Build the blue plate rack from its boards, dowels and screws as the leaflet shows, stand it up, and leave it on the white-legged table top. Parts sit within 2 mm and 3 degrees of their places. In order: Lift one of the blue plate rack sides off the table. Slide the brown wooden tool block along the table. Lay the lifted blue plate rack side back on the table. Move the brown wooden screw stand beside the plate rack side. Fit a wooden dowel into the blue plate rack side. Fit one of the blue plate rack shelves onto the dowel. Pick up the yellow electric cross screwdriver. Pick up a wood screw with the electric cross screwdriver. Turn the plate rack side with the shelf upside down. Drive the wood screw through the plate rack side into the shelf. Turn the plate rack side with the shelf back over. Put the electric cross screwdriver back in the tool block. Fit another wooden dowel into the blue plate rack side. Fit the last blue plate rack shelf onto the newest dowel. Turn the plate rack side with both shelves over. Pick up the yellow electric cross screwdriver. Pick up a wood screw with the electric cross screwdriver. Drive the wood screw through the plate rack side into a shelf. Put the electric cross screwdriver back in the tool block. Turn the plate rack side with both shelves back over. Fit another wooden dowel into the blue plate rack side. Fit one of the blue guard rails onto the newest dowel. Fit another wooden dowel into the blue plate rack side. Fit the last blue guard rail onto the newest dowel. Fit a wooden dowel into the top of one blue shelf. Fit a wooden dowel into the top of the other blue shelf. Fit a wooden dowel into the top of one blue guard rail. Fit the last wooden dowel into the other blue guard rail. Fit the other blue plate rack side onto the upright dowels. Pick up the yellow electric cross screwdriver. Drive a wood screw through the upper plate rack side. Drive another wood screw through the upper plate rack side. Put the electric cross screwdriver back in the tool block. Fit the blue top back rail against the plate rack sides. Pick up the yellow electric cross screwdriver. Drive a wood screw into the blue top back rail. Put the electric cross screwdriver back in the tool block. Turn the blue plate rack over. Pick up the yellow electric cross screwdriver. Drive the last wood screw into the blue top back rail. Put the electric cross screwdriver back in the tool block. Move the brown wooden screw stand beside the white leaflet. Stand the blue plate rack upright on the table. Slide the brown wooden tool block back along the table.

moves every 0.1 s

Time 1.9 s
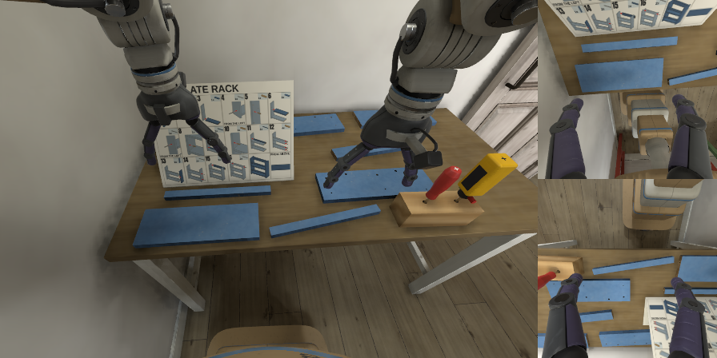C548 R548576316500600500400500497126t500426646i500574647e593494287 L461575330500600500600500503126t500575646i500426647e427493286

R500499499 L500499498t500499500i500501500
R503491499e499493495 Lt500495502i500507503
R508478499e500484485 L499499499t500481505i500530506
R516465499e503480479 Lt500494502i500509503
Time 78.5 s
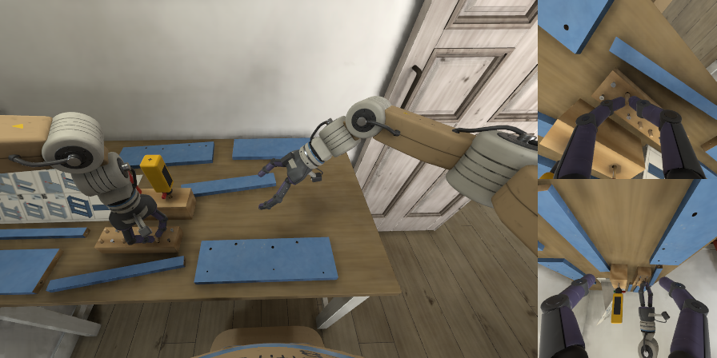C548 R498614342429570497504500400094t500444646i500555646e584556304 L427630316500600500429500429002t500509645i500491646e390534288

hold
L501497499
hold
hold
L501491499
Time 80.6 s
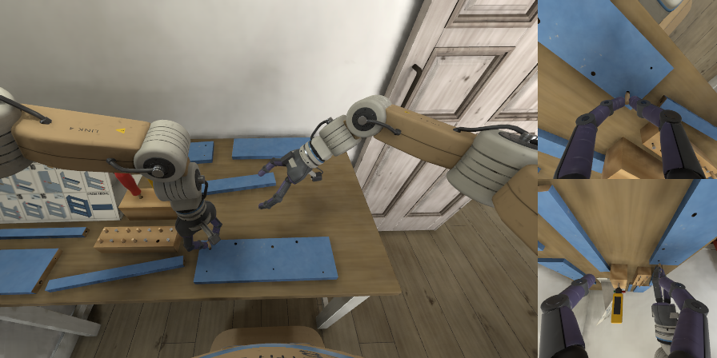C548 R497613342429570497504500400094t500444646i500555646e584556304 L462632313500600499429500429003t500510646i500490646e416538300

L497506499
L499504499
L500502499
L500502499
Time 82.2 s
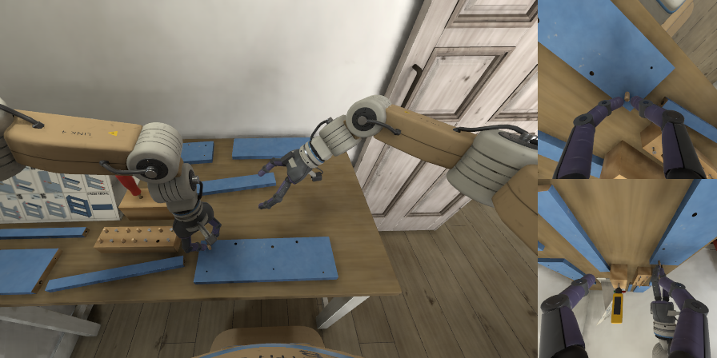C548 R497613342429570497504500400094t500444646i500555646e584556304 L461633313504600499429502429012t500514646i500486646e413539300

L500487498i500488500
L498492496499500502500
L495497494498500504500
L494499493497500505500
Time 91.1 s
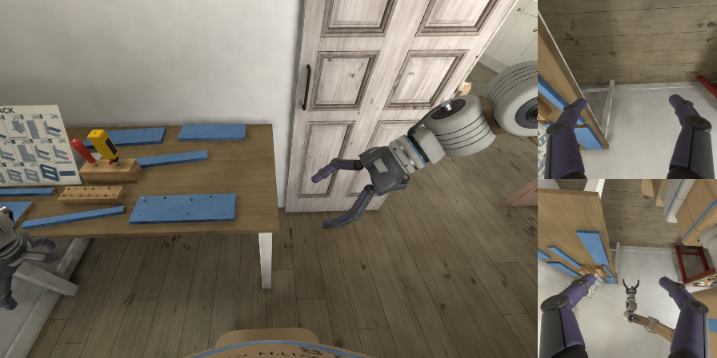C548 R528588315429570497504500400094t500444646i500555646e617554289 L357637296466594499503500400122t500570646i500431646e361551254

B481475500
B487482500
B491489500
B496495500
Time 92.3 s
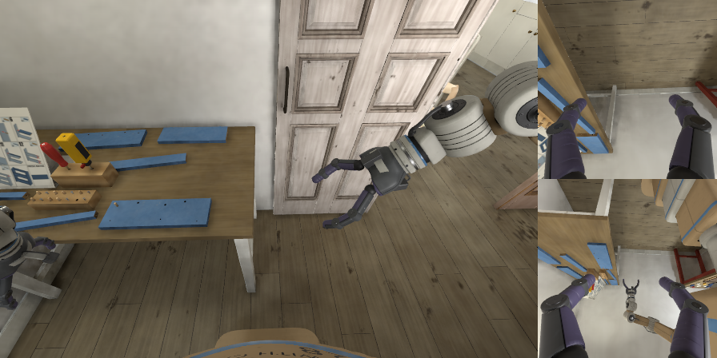C548 R529588315429571497504500400094t500444646i500555646e618554286 L358638296466594499503500400122t500570646i500431646e362551252

B534458501
B536455501
B538450501
B540449501
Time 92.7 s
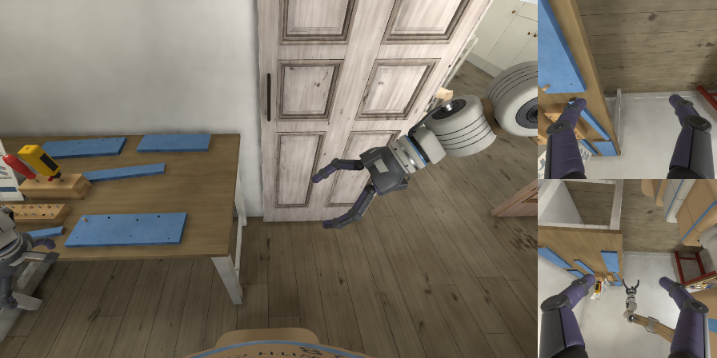C548 R529588315429570497504500400094t500444646i500555646e617554285 L358638296466594499503500400122t500570646i500431646e361551251

B542447500
B544443500
B543443501
B545442501
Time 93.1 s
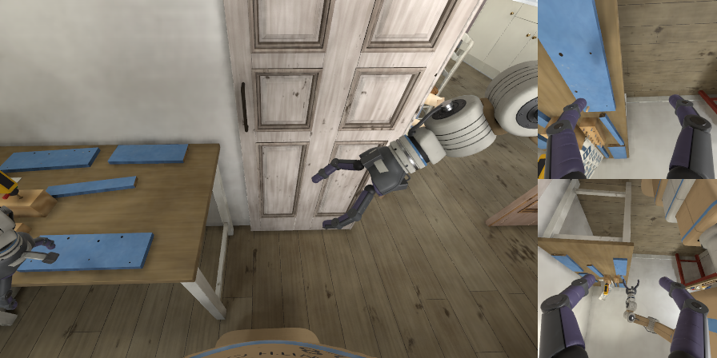C548 R529588315429570497504500400094t500444646i500555646e617554285 L358638296466594499503500400122t500570646i500431646e360551250

B544444501
B544444501
B544443501
B543445501
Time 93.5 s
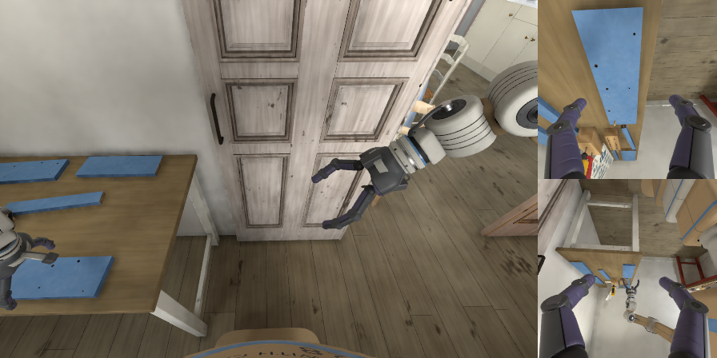C548 R529588315429570497504500400094t500444646i500555646e617554285 L358638296466594499503500400122t500570646i500431646e360551250

B540448500
B539449500
B537452501
B534456501
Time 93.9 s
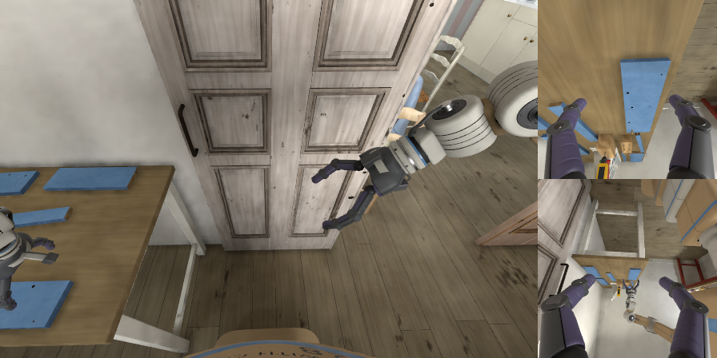C548 R529588315429570497504500400094t500444646i500555646e617554285 L357637296466594499503500400122t500570646i500431646e361551250

B531461501
B527465500
B524469500
B521473501
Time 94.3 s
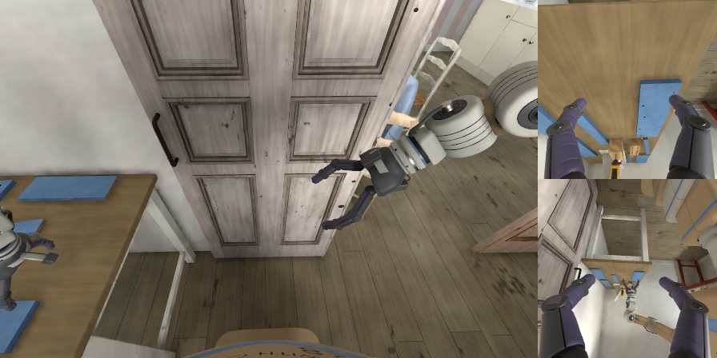C548 R528588315429570497504500400094t500444646i500555646e618554286 L357637296466594499503500400122t500570646i500431646e361551251

B516479501
B511485500
B508490500
hold
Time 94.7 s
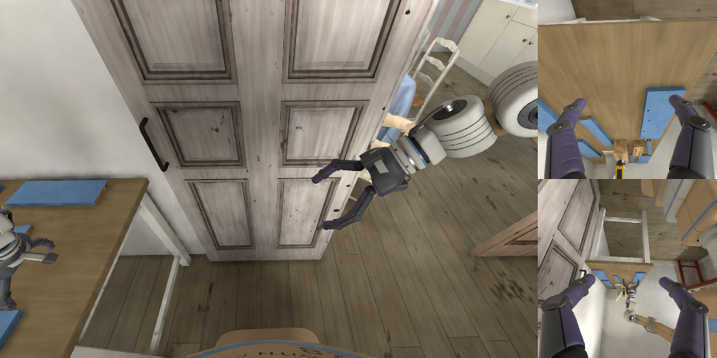C548 R528588315429570497504500400094t500444646i500555646e619554286 L357637296465594499503500400122t500570646i500431646e362551252

B503502500
B508508500
B516515500
B523522500
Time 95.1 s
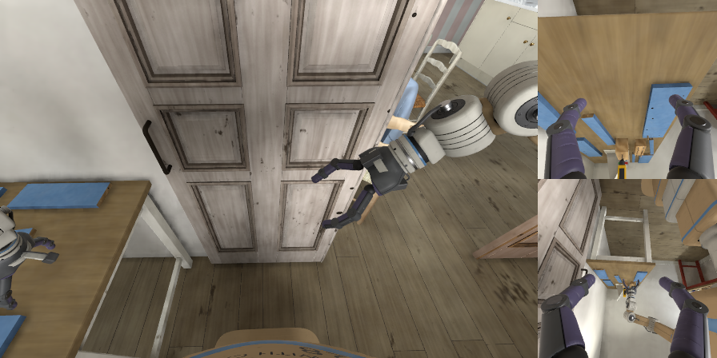C548 R528588316429570497504500400094t500444646i500555646e620554287 L357637297465594499503500400122t500570646i500431646e364551253

B529528500
B534533500
B538536500
B542539500
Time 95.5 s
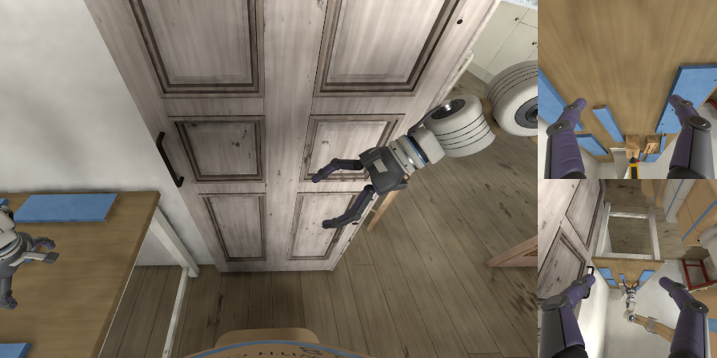C548 R528588315429570497504500400094t500444646i500555646e619554288 L357638296466594499503500400122t500570646i500431646e363551253

B543540500
B543540500
B541539500
R502498497 B540538500
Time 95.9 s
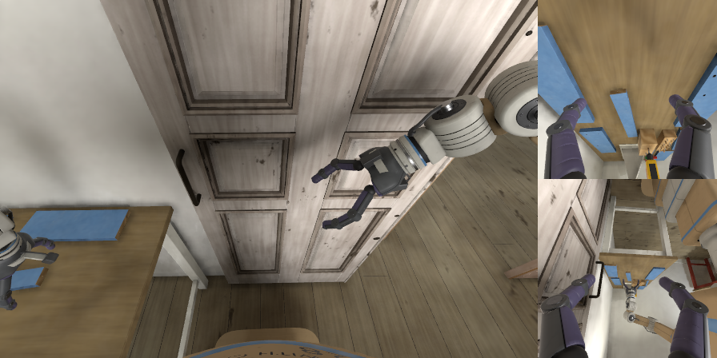C548 R529588315429570497504500400094t500444646i500555646e622554285 L358638296466594499503500400122t500570646i500431646e366551250

B536533500
B530528500
B525524500
B519517500
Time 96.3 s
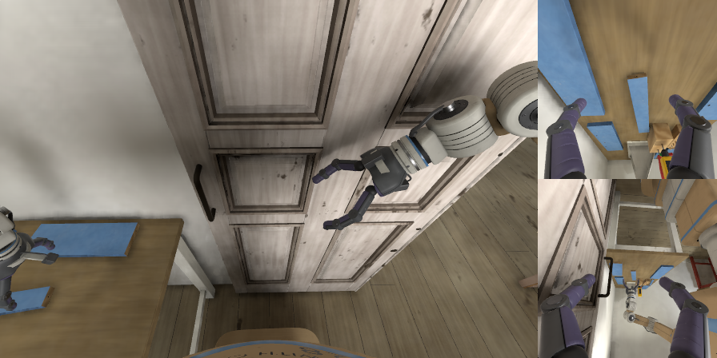C548 R529588315429571497504500400094t500444646i500555646e622554285 L358638295466594499503500400122t500570646i500431646e365551251

B511510500
hold
hold
hold
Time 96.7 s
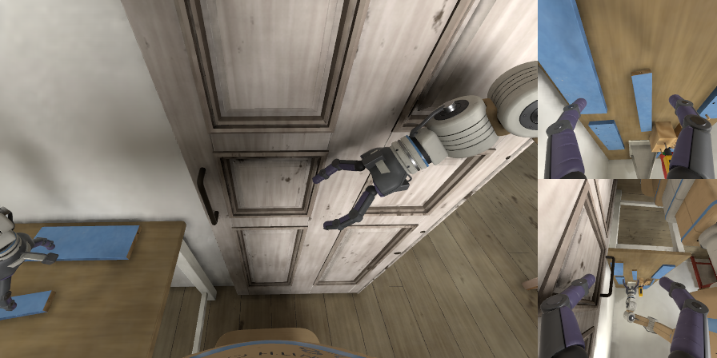C548 R529588315429570497504500400094t500444646i500555646e620554287 L358637296466594499503500400122t500570646i500431646e363551252

hold
hold
L499507519e508502520
L497515539e517505538
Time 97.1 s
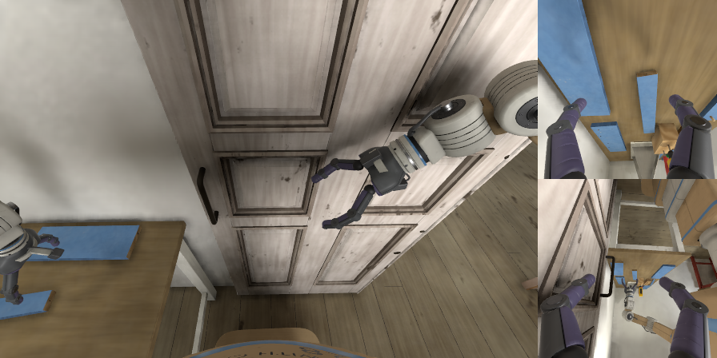C548 R529588315429571497504500400094t500444646i500555646e620554288 L357640302466594499503500400122t500570646i500431646e365551256

R502499499 L496516548500501500500
L497515545
L499508526
L500501508
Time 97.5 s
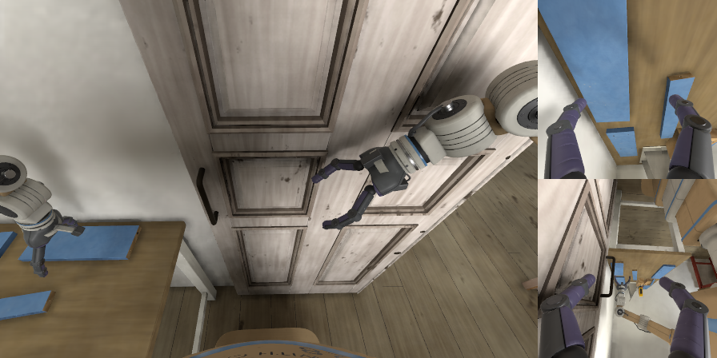C548 R529588315429570497504500400094t500444646i500555646e620554287 L356646316466594498502499400122t500570646i500431646e373555270

hold
hold
hold
hold
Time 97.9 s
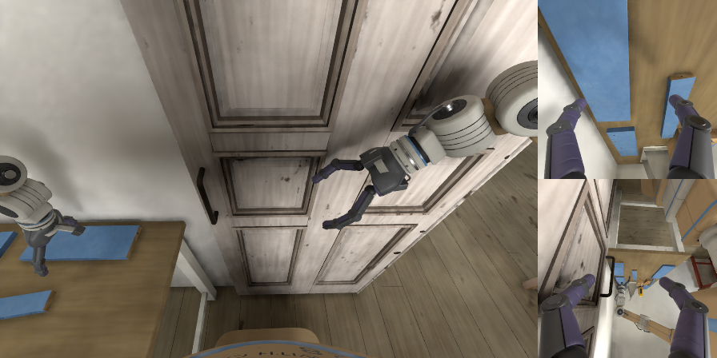C548 R529588315429570497504500400094t500444646i500555646e620554287 L356646317466594499502500400122t500570646i500431646e373555270

L500505512
L500511523
L500513528
L500511527
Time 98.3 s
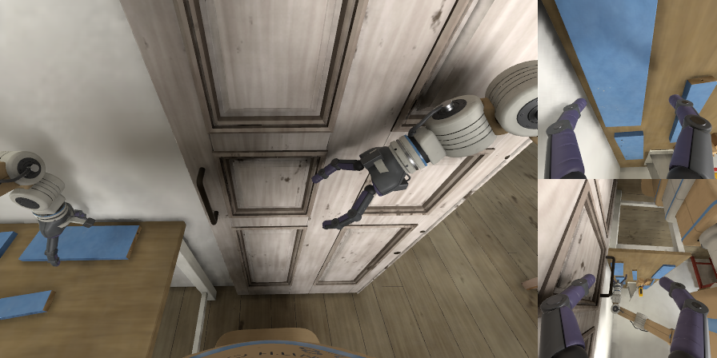C548 R529588315429571497504500400094t500444646i500555646e620554287 L355650325467594499502499400122t500570646i500431646e381558278

L501506517
hold
hold
L500498498
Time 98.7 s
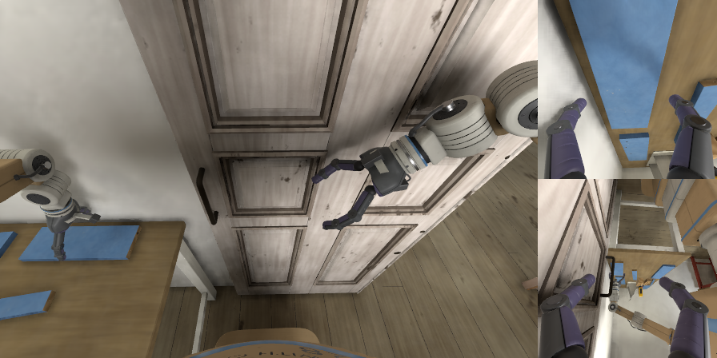C548 R529588315429570497504500400094t500444646i500555646e620554287 L355652329466594499502500400122t500570646i500431646e387560283

hold
hold
hold
hold
L501498497
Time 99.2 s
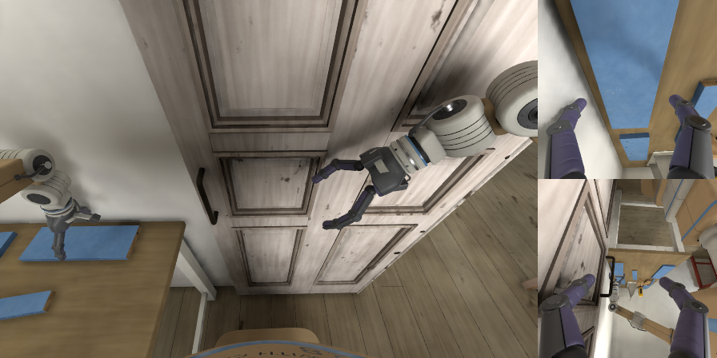C548 R529588315429570497504500400094t500444646i500555646e620554287 L355652329466594499502500400122t500570646i500431646e387560283

L500497496
hold
hold
hold
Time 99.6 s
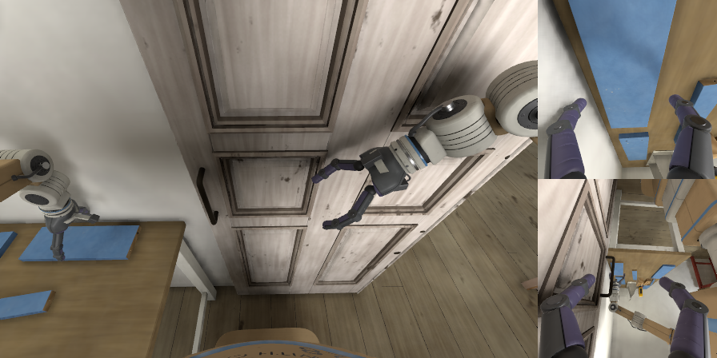C548 R529588315429570497504500400094t500444646i500555646e620554287 L355652329466594499502500400122t500570646i500431646e387560283

L499510498
L496520498
L496519498
L499516498501500501500
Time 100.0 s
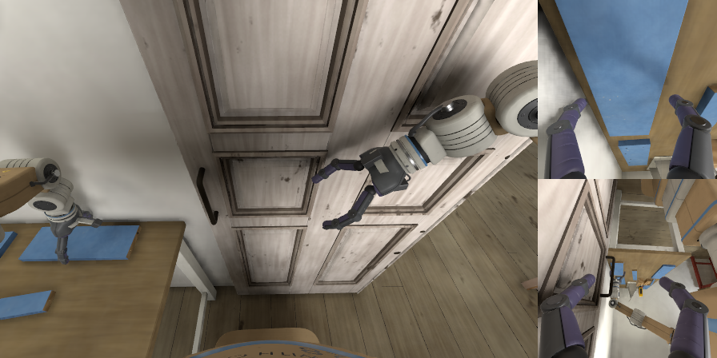C548 R529588315429571497504500400094t500444646i500555646e620554287 L353659329466594499502499400122t500570646i500431646e395566286

L500513500503500501500
L501510499501501501500e517513502
L501505496499501500500e513509502
Le507504501
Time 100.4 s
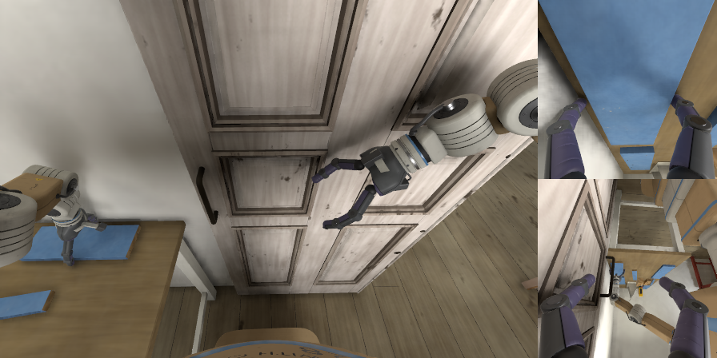C548 R529588315429570497504500400094t500444646i500555646e620554287 L353664330466594501501502400123t500570646i500431646e402570288

hold
hold
Lt500497500i500503500
Lt500495500i500506500
Lt500495500
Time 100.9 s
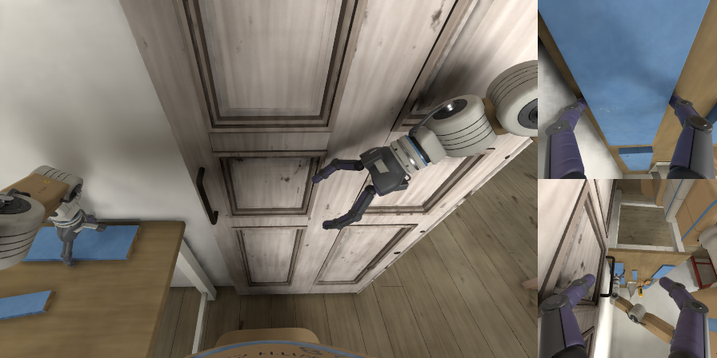C548 R529588315429570497504500400094t500444646i500555646e620554287 L353664329466594500501500400114t500566646i500435646e402571288

Lt500496500i500506500
Lt500497500i500506500
Lt500497500i500506500
Lt500496501i500507501
Lt500501501i500507501
Lt500498501i500506501
Lt500479502i500531500
Lt500461500i500554493
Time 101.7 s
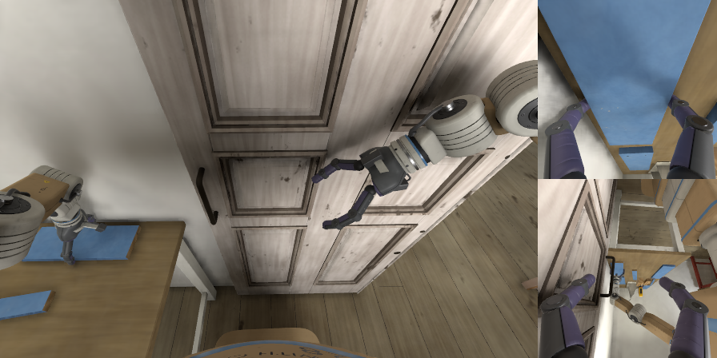C548 R529588315429570497504500400094t500444646i500555646e620554287 L353664329466594500501500400105t500563646i500441646e402571288

Lt500453496i500566484
hold
Lt500453495i500566483
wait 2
L501488495499499500500e481482498
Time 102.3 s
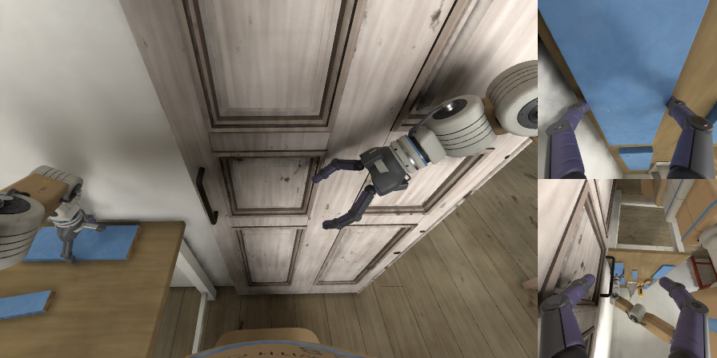C548 R529588315429570497504500400094t500444646i500555646e620554287 L353664329466594500501501400103t500561646i500442646e402571288

L501476494e463467492
L501469488
L502468478
L503470470501500500500
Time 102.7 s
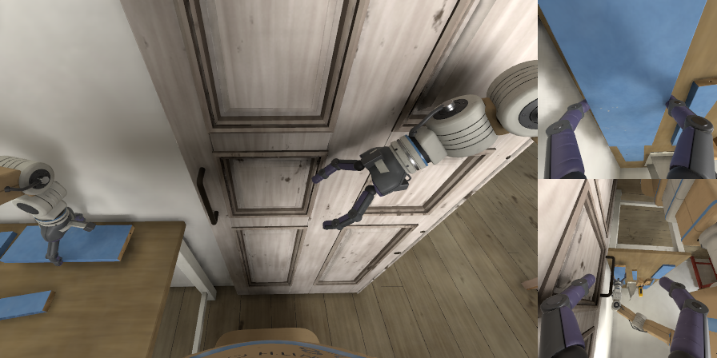C548 R529588315429570497504500400094t500444646i500555646e620554287 L353653323465594500502500400103t500561646i500442646e383557280

L502474470
L501483480
L501492492
hold
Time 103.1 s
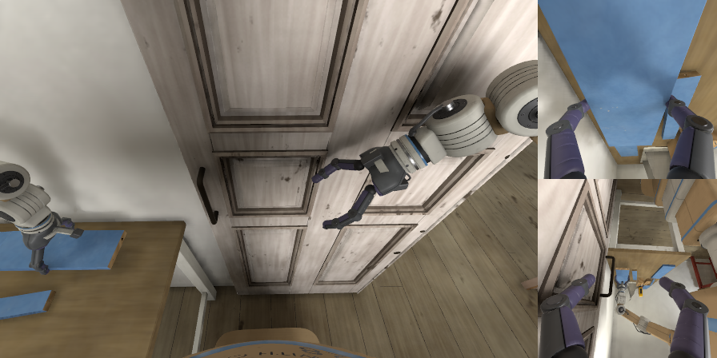C548 R529588315429570497504500400094t500444646i500555646e620554287 L353648316465594500502501400103t500561646i500442646e374551272

hold
hold
hold
B498499500
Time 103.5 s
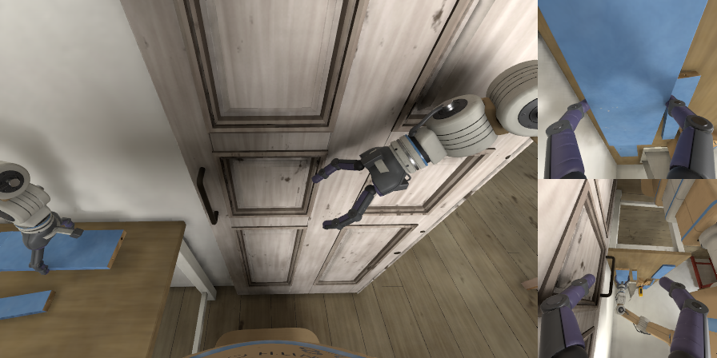C548 R529588315429570497504500400094t500444646i500555646e620554287 L353648316466594500502501400103t500561646i500442646e374551272

B493493500
B484485500
B476479500
B468472499
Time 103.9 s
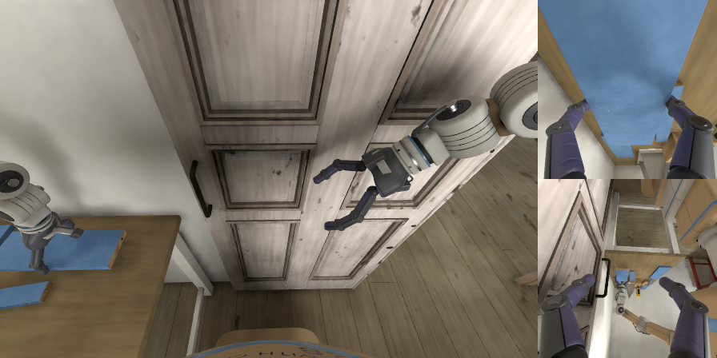C549 R530588314429571497504500400094t500444646i500555646e620554287 L354648315466594500502501400103t500561646i500442646e372551272

B462466499
B456462500
L502497499 B454460500
B452457499
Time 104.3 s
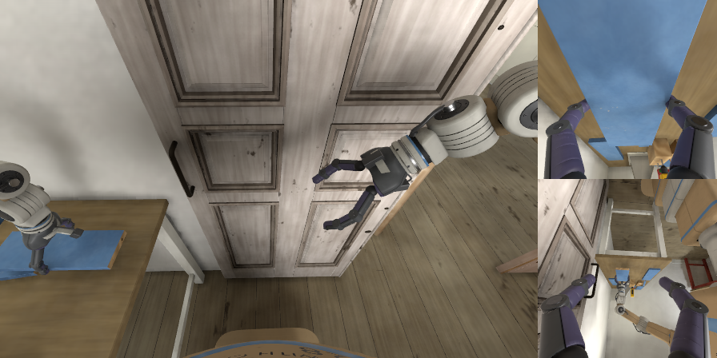C548 R529588314429570497504500400094t500444646i500555646e618554289 L354648316466594500502500400103t500561646i500442646e371551274

B454459499
B455461499
B458464500
B465469500
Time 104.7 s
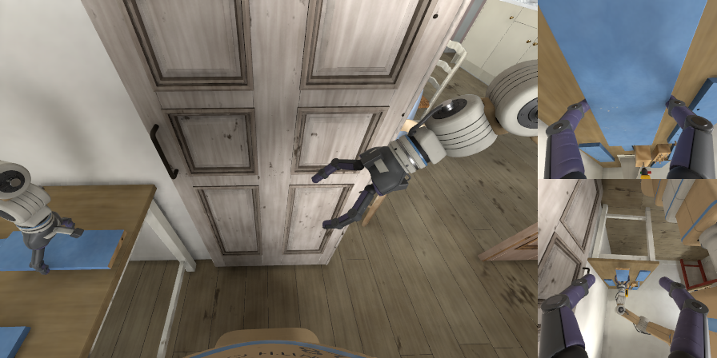C548 R528588315429570497504500400094t500444646i500555646e618554289 L353647317465594500502501400103t500561646i500442646e371551274

B471474499
B478480499
B487489500
hold
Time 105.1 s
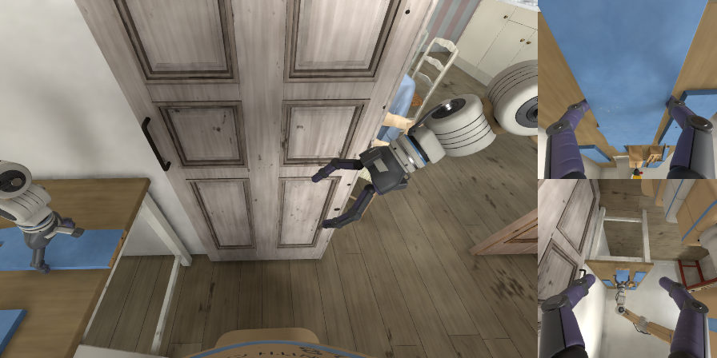C548 R528588316429570497504500400094t500444646i500555646e618554288 L353647317465594500502501400103t500561646i500442646e373552273

B498502500
B496507500
B492511500
Li500567482 B489515500
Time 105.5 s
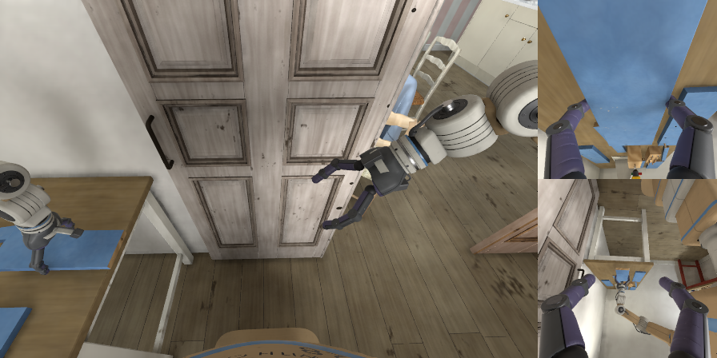C549 R529588314429570497504500400094t500444646i500555646e620554287 L353648316466594500502500400103t500561646i500442646e374551272

B485520500
B483523499
B480527499
B477531500
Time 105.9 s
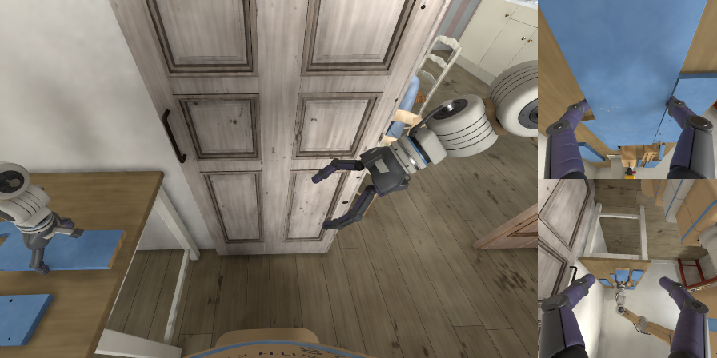C548 R529588315429570497504500400094t500444646i500555646e621554288 L353648316466594500502500400103t500561646i500442646e375551273

B475533500
B472536499
B470540499
B468542499
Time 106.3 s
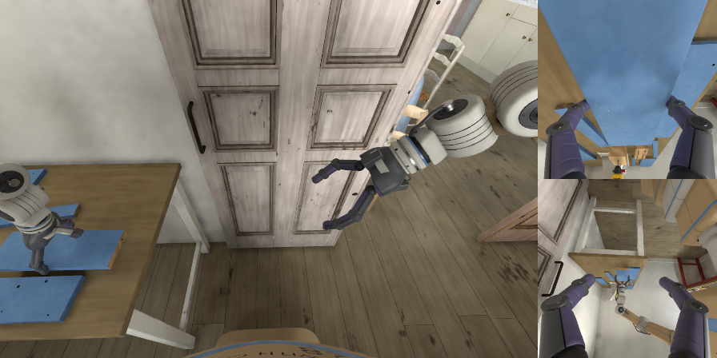C548 R529588315429570497504500400094t500444646i500555646e622554289 L353648316466594500502501400103t500561646i500442646e375551273

B466544499
B464547499
B463548499
B463548499
